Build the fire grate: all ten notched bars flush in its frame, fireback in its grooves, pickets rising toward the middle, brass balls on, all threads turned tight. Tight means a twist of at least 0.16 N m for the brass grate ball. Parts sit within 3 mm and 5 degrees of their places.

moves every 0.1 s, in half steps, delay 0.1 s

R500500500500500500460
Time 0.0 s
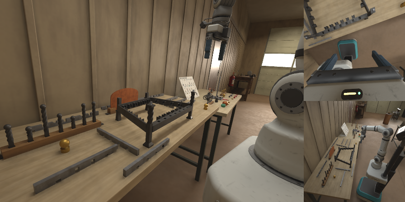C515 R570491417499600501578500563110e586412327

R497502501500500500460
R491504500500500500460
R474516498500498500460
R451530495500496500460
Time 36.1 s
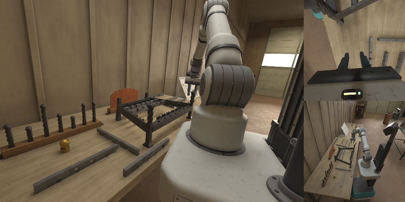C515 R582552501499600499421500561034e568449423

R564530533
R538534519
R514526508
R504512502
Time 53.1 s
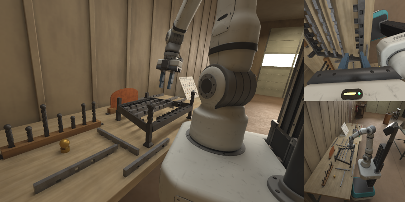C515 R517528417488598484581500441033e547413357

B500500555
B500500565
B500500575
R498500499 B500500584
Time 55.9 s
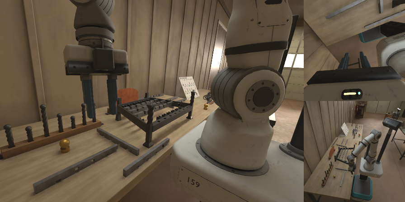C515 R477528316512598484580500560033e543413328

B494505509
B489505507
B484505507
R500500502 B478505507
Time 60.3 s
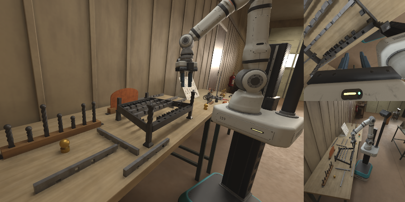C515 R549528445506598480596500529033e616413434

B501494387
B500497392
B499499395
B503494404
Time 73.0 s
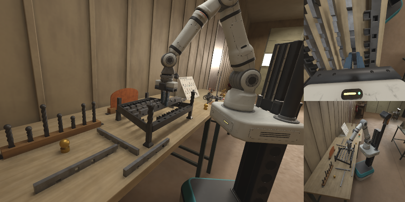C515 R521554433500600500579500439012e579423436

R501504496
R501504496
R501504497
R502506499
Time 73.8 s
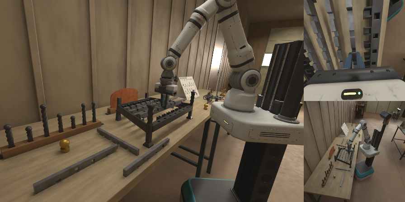C515 R521558432500600500579500439012e576424435

R503506501
R501506502
R501506502
R500506500
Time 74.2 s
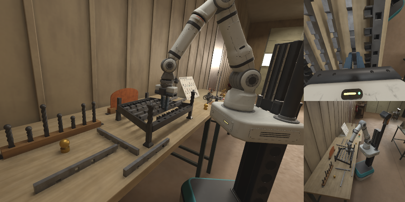C515 R521561432500600500579500439012e574425435

R500506500
R500506500
R500504500
hold
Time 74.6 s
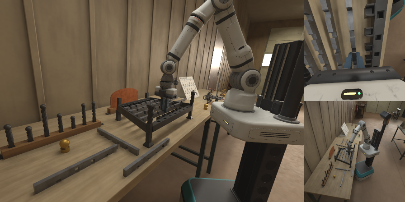C515 R521563432500600500579500439012e573426435

hold
R500496500
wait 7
R500500500500500500522
hold
hold
hold
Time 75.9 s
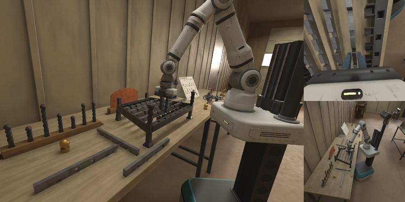C515 R521563432500600500579500439028e573426435

hold
hold
hold
R502496499
R502492499
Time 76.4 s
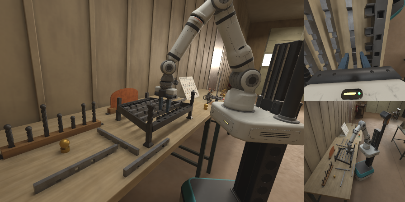C515 R521562432500600500579500439034e573426435

R500468494500496500500
R500442485500492500500
R499434456500476500500
R497442425500460500500
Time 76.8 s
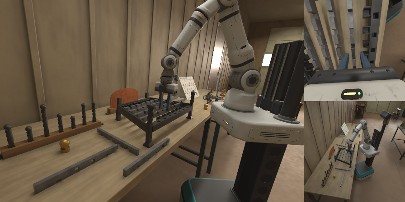C515 R521553428499600500584500446034e580422434

R493454399500446500500
R495462386499438498500
R496470384499436498500
R495476386499438498500
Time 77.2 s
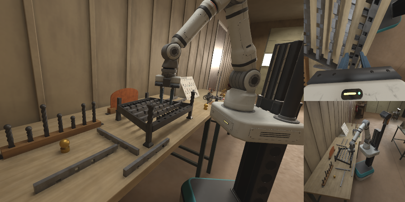C515 R520544405500600500599500485034e584421425

R496498409500452500500
R497518438500466500500
R498526469497482499500
R498518488
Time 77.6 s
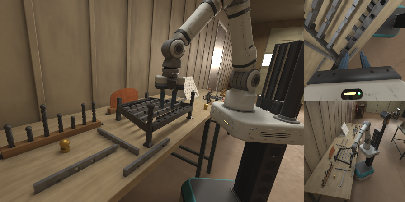C515 R519546391500600501599500512034e581424418

hold
R500502500500500500500
hold
hold
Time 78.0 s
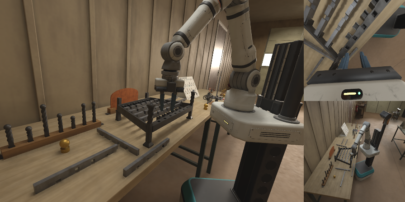C515 R519547390500600500599500513034e581424418

hold
R500494500
R493486498500496500500
R481464493500490500500
R467444490500484500500
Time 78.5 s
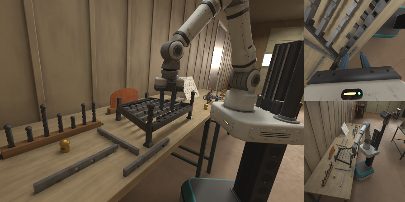C515 R518545390500600500599500515034e581424418

R446434484500474500500
R426438478500464500500
R407464471500454500500
R397494468500450500500
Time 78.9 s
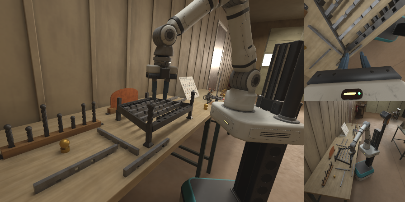C515 R505532386500600500594500535034e577426417

R402530470500452500500
R414560473500456500500
R430586478500464500500
R441604481498470501500
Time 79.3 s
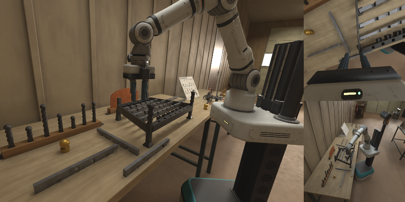C515 R486539380501600501576499565034e560440411

R451612484498476501500
R455612485499478503500
R465598488501482502500
R477578493501486502500
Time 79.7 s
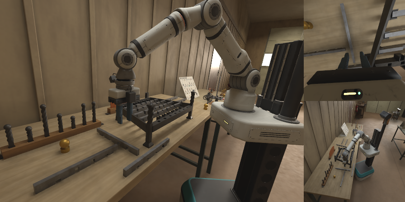C515 R476562377501600500563499577034e547456406

R488548495
R495524497
hold
hold
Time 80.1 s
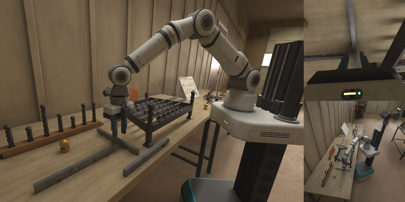C515 R473571376500600501560500580034e545461405

hold
hold
R497502503
R492508509
R484518516
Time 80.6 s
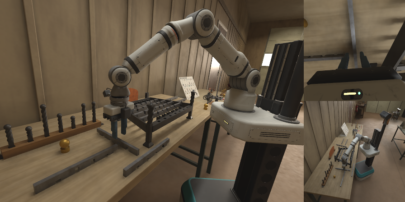C515 R472572376500600500560500580034e544462405

R477528520
R480532517
R490530509
R499520503
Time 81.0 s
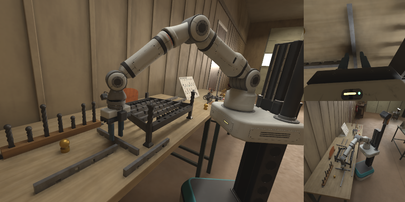C515 R469578380500600500560500580034e541467406

R500510500
R500504500
hold
R500500500500498500466
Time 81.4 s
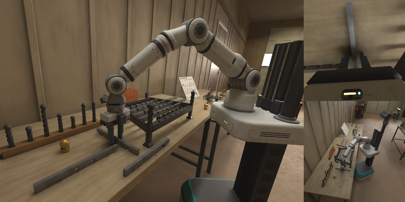C515 R469580380500600500560500580034e540468406

hold
hold
hold
hold
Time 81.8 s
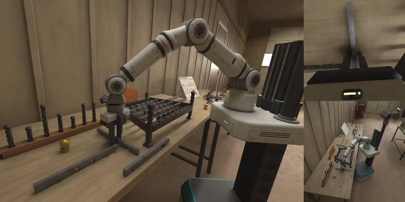C515 R468580380500600500560500580015e540468406

hold
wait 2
R500492500
R500482500
R501448502500498500500
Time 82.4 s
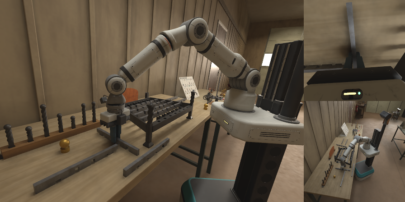C515 R468580380500600501560500580011e540467407

R504414505498494501500
R505382509498490501500
R508372512500486500500
R508368512502484499500
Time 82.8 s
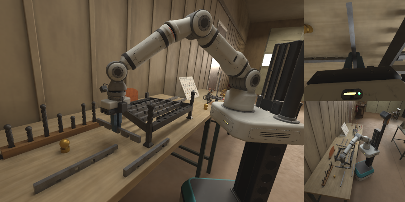C515 R469561381500600500555500584011e547455410

R509370514500482500500
R507374517500480500500
R511386520500476500500
R515416527499466498500
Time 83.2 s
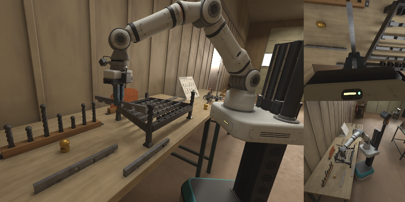C515 R471535384500600500543500590011e555444414

R522448535499454498500
R526482542500444500500
R530500547500438500500
R530510549502436499500
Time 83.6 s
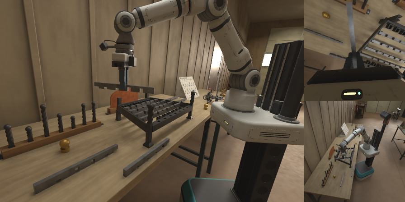C515 R476527392500600500508500600011e561437419

R530512549500436500500
R530514549499436498500
R530512549499436498500
R530514549500436500500
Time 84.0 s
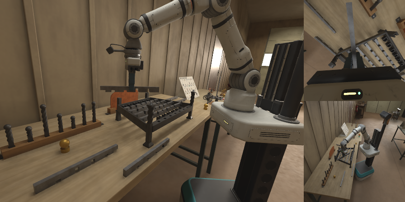C515 R482530402500600500461500592011e565433424

R530512549500436500500
R531512551500436500500
R530512549500436500500
R530514549502434499500
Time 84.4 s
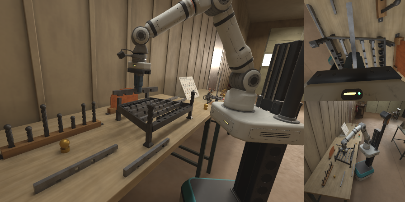C515 R488534413500600499423500564011e569429428

R530514549502434499500
R530514549500436500500
R530514549499436498500
R530512549500436500500
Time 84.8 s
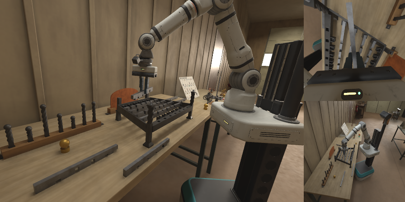C515 R494538423500600500402500521011e572427433

R530512547500436500500
R530512549500436500500
R530514549500436500500
R530514549500434500500
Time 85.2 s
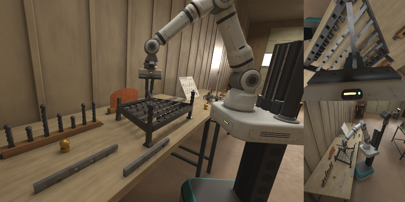C515 R500541434500600500403500474011e575425437

R530514549500436500500
R530516547499438498500
R526522542500442500500
R521534531500456500500
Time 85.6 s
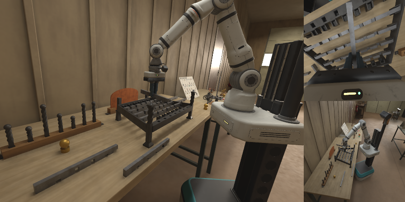C515 R507545444500600500426500433011e576424441

R515540520500472500500
R507532510500486500500
R501516504
R502504499
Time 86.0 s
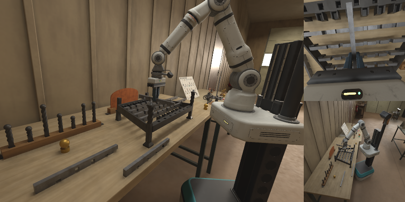C515 R509553448500600500439500420011e573426442

hold
hold
R500496500
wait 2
R500500500
R503504501
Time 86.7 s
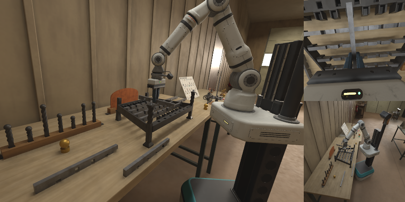C515 R509554448500600500439500421011e572427442

R503506501
R501508502
R501508502
R500508500
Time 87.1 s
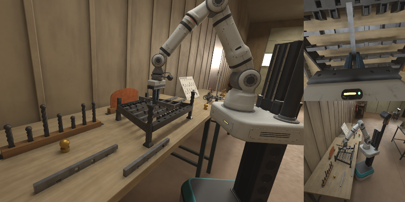C515 R509556448500600500439500421011e571428443

R502506499
R502508499
R500508500
R500508500500498500500
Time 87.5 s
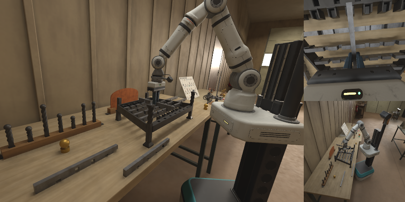C515 R509558448500600500439500421011e569429443

R498508501
R498510501
R498508501
R498506501
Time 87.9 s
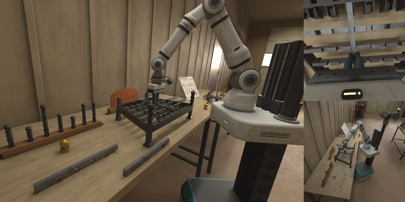C515 R509561448500600500440500420011e568430443

R498508501
R498514501
R498516501
hold
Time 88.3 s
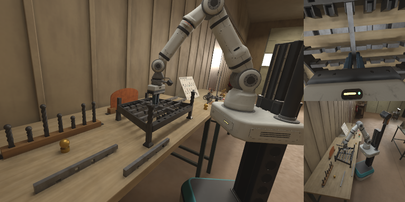C515 R509563448500600500440500420012e566431443

R500496500
hold
hold
hold
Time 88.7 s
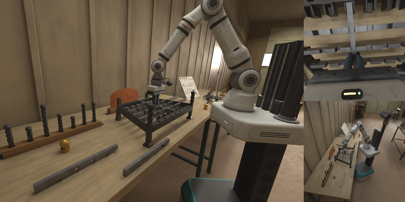C515 R509563448500600500440500420011e566431443

hold
hold
R498500501500500500522
hold
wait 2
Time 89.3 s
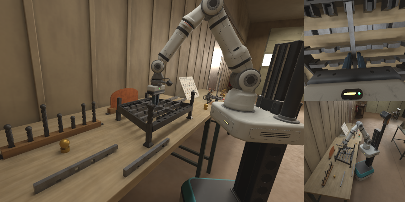C515 R509563448500600500440500420026e566431443

hold
R502500499
R502498499
R500492500
R501478497
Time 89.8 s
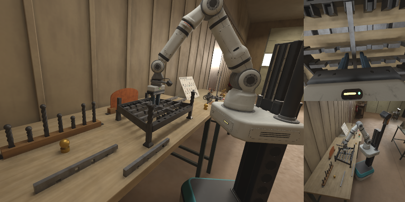C515 R509562448500600500440500420033e567430443

R504458492500502500500
R515450474501508502500
R527454447500514500500
R538470421500520500500
